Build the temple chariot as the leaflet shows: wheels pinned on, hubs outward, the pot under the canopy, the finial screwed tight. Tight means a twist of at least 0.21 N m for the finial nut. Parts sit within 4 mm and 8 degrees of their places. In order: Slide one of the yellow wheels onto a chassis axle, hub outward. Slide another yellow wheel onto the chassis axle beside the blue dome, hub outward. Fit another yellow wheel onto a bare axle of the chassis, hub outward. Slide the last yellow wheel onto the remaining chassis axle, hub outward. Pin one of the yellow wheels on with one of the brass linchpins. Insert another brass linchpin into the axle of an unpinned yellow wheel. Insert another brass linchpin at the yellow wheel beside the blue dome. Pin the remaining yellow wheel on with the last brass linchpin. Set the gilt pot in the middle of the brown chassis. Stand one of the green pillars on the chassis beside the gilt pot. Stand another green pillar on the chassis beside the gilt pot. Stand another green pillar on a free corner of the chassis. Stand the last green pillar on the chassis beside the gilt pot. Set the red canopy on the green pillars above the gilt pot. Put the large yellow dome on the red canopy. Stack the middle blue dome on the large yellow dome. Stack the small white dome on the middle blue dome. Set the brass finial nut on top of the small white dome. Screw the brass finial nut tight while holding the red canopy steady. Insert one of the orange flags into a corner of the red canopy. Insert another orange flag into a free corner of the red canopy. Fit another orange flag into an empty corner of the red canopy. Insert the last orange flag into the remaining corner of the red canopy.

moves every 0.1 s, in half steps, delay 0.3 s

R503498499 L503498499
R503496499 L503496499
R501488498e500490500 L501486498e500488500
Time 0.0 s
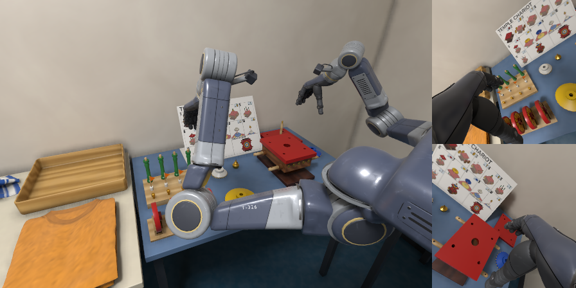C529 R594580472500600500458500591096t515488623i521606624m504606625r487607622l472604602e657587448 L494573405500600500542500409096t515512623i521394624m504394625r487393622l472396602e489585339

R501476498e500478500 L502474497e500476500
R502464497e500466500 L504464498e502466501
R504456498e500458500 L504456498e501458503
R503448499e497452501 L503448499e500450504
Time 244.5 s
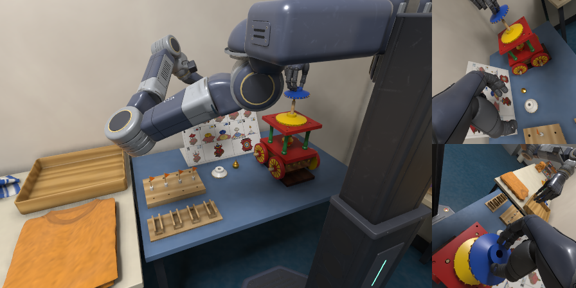C529 R582565485500600500419500442032t515513625i524561625m505559627r490543556l478542551e669522468 L490572453500600500419500442054t515488624i524419625m507418625r490460566l479461559e453557374

hold
R495498493500500504500
R490500488500500509500
R491512491
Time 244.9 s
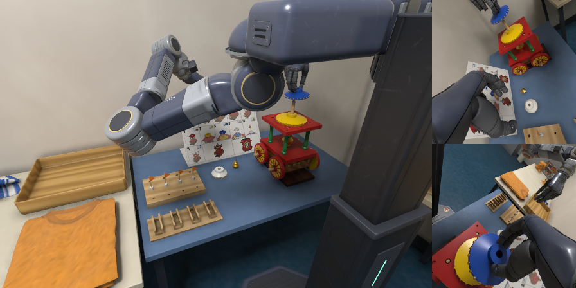C529 R582565484500600500419500442032t514513624i524560625m508559627r490543556l478542551e669522468 L490572453500600500419500442054t515488624i524419625m507418625r490460566l479461559e453557374

R498522495501500503500t502523496e500508500
R501526498
R501524498
R501514498
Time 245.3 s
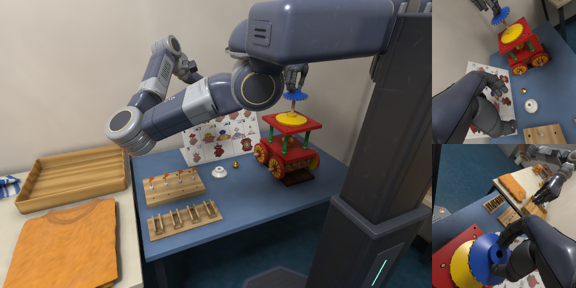C529 R580566483497600500419497442032t514513624i524560625m508559627r490543556l478542551e669525468 L490572453500600500419500442054t515488624i524419625m507418625r490460566l479461559e453557374

hold
hold
hold
R502522496
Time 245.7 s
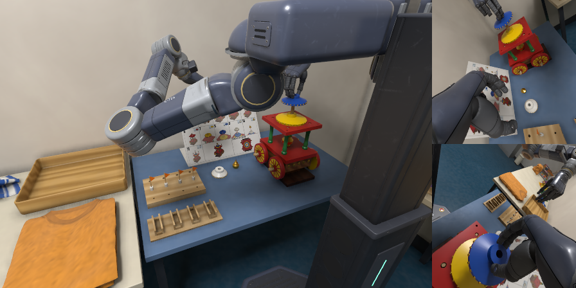C529 R580571483496600500419497442032t515513625i524560625m508559627r490543556l478542551e670527467 L490572453500600500419500442054t515488624i524419625m507418625r490460566l479461559e453557374

R502544496t503523496
R501548498e500520500
R501542498
R501532498
R501522498t501520497i498494498m498488494
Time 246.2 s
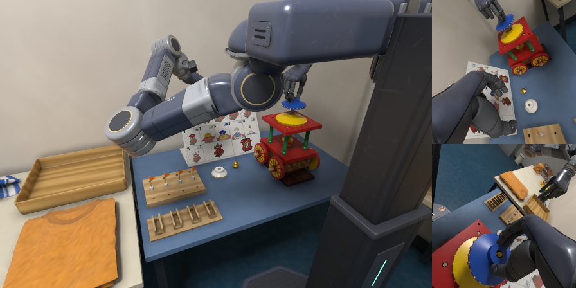C529 R580576483496600500419497442032t515513625i524560625m508559627r490543556l478542551e670530467 L490572453500600500419500442054t515488624i524419625m507418625r490460566l479461559e453557374

R502510496t501518497i498495498
R502502496t500517498m498489495
hold
R501500498
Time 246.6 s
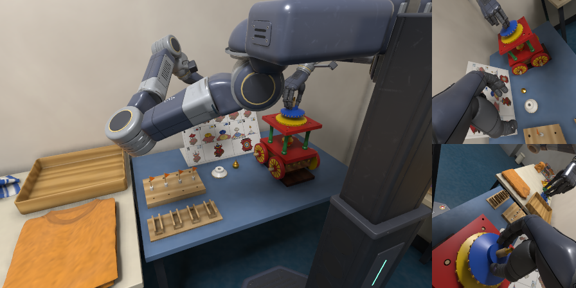C529 R580583483496600500419497442032t516513625i524560625m508559627r490543556l478542551e670533467 L490572453500600500419500442054t515488624i524419625m507418625r490460566l479461559e453557374

hold
hold
Rt500509499i500497499m500495498 L505522504500496500500t500497500i500501500m500501500
Rt500501500i500500501m500499500 L510546512500490500500t501490499i500505500m500505499r500500498l500500499
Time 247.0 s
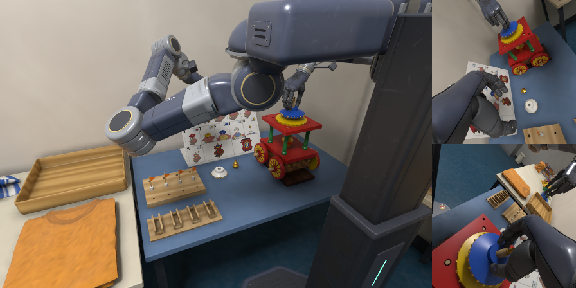C529 R580584483496600500419497442033t516512625i523561624m506559626r490543556l478542551e670534467 L490572453500600500419500442054t515488624i524419625m507418625r490460566l479461559e453557374

Rt500498500i500502500m500502500 L514568518500486500500t500497500i500502500m500502500r500501500l501500500
Rt500498500i500503500m500503500 L516582521500482500500t500490499i500506500m500506499r500500498l500500499e522542491
Rt500497500i500504500m500504500 L520590523500480500500t499503500i500499500m500500501r500500501l500500501e525544490
Rt500494499i500512500m500511499r500499502l500499501 L520592523502480501500i500499500e530546493
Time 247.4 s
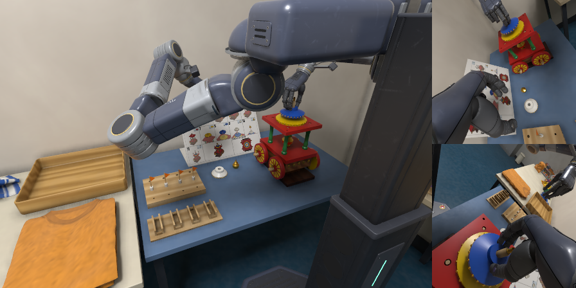C529 R580584483496600500419497442034t516511624i523561625m506559627r490543556l478542551e670534467 L491577454500600500421500439050t515485624i524420625m507420625r490460566l479461559e454560374

Rt499494500i500516501m500521499r500497503l501498505 L519592525502480501500e532548493
Rt499499500m500517499r500499505l500499503 L519590525502480501500m500499500e533546496
Rt499504500i500508500r500499503l501499506 L519592525502480501500e536544500
Rt499507500r500500502 L519592525502480501500e538542501
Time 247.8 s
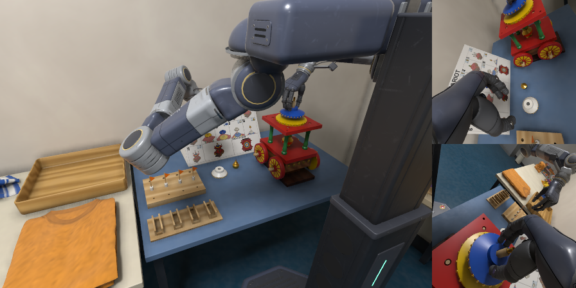C529 R580584483496600500419497442043t517508624i523567625m506565626r490543556l478542551e670534467 L495597460500600499430500428045t515482624i524422625m507422626r490460566l478461559e460570372

Rt500506500r500500502l501499504 L520592523500480500500t501500501e538540503
Rr500500502 L518590522502480501500e539538506
Rt500502500r500500502 L517586524502480501500
Rt500502500r500500502 L516580521502482501500
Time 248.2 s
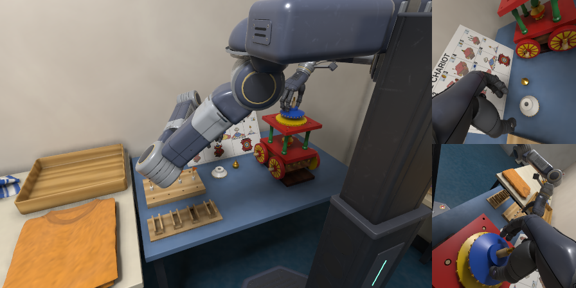C529 R580584483496600500419497442058t515508624i523581625m506581626r490541561l479540557e670533467 L499618466500600500442500418048t514484624i524422625m507421626r490460566l478461560e467579372

Rr500500502 L513564515502486501500
R499496497r500500502 L508542511500490500500
R499480497 L503520504
R499462497t499502500r500500501
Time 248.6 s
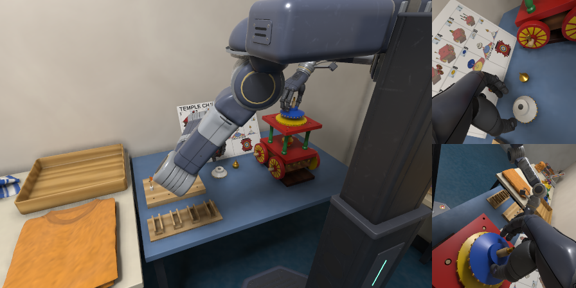C529 R580584483496600500419497442056t515511624i523581625m506581626r490541563l479539559e670534467 L503637471500600500455500411048t515484625i524422625m507421626r490460566l478461560e476587373

R500442496e498470504 L499500497502500501500
R506430496t499500500e500460500
R531434495t500499500
R559450493
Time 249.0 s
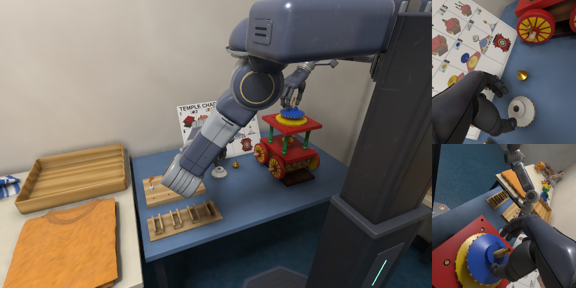C529 R580580483496600500419497442054t515512624i523581625m506581626r490541565l479539559e670532467 L504643473500600499459499409048t515484625i524422625m507421626r490460566l478461560e479589374

R582472491499500497500e545490453
R596492491e550498442
R599510488499500497500e548512439
R597522489500500496500e544516437
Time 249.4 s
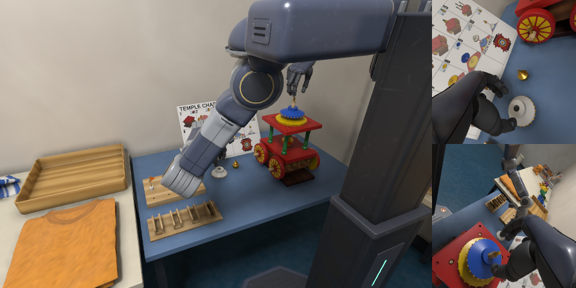C529 R587567483496600501419497442054t514512624i523581625m506581626r490541566l479539559e674526463 L504643473500600500459500409048t515484625i524422625m507421626r490460566l478461560e479589374

R594524490e535512442
R585522490499500497500e528510447
R566518492499500497500
R546512493
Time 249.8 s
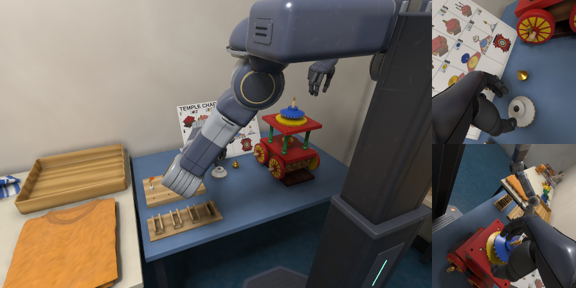C529 R608568481498600501419499442054t515512624i523581625m506581626r490541566l479539559e685527449 L504643473500600500459500409048t515484625i524422625m507421626r490460566l478461560e479590374

R522506495499500497500
hold
hold
R499498497
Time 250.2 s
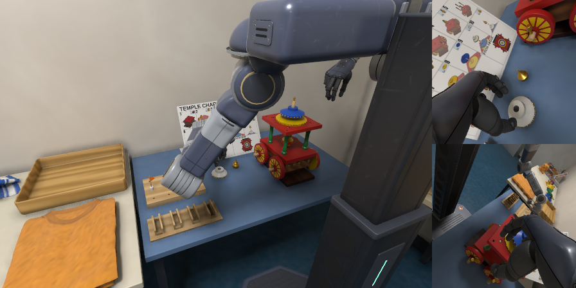C529 R623572479499600500419499442054t515512624i523581625m506581626r490541566l479539559e690530439 L504643473500600500459500409048t515484625i524422625m507421626r490460566l478461560e479590374

L499502497
L501518498
L500534500
L500540500
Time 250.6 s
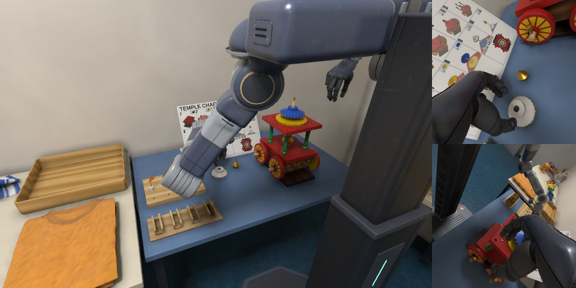C529 R624572479500600500419500442054t515512624i523581625m506581626r490541566l479539559e690530439 L504643473500600500459500409048t515484625i524422625m507421626r490460566l478461560e479590374

L501540498
L501534498
L501526498e500500504
L499514497
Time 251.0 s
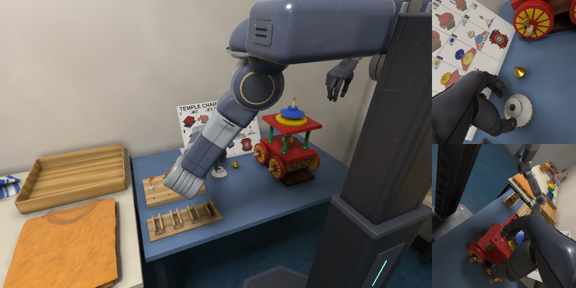C529 R624572479500600500419500442054t515512624i523581625m506581626r490541566l479539559e690530439 L504649473500600500459500409048t515484625i524422625m507421626r490460566l478461560e481591374

hold
hold
hold
hold
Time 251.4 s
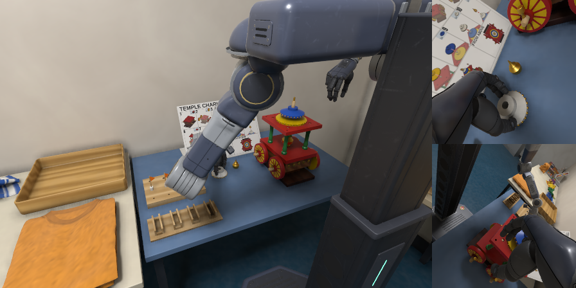C529 R624572479500600500419500442054t515512624i523581625m506581626r490541566l479539559e690530439 L504655473500600500458500409048t515484625i524422625m507421626r490460566l478461560e481591375

hold
L501498498
L503498499
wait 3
Lt500495500i500505500m500506500
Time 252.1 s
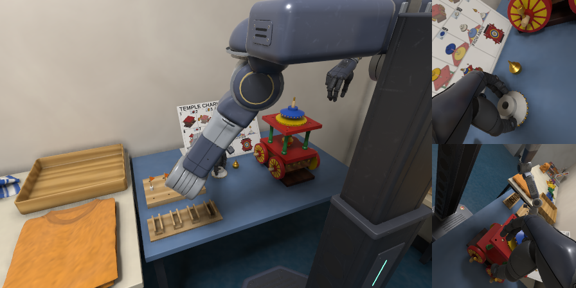C529 R624572479500600500419500442054t515512624i523581625m506581626r490541566l479539559e690530439 L504655473500600500459500409048t515484625i524422625m507421626r490460566l478461560e481591375

hold
Lt500495500m500506500
Lt500495500i500504500m500506500
Lt500495500i500504500m500503500
Lt500500499i500504500m500500499
Li500504500
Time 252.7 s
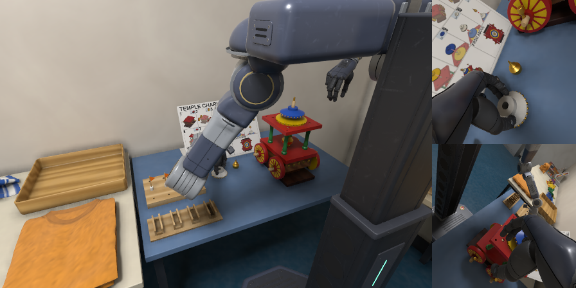C529 R624572479500600500419500442054t515512624i523581625m506581626r490541566l479539559e690530439 L504655473500600500459500409039t515480625i524426625m507427626r490460566l478461560e481591375

Lt500493499i500501500m500504499
Lt501485498i499504499m499507499r500500498l501500498
Lr500500497
Lt501485497i499505499m500508498l501500497
Lt501484496i499506498m500510497r500500497l501500497
